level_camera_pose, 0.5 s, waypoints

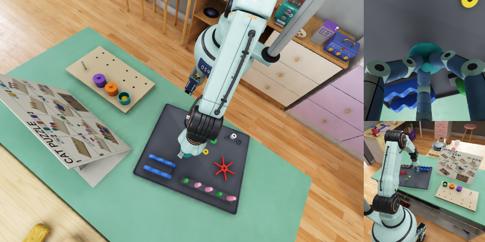R 109 609 162, 0 100 -1, 33 -1 -94, 10, tips 0 -11 146, 14 8 146, -11 6 146. Base. Camera 688, 13 90 42, 99 -14 0
R527652290500600499533499406010t500500500i500500500m500500500 B500500500

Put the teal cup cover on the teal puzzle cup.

R505648310499600500532500405000t500508496i488493493m512496494
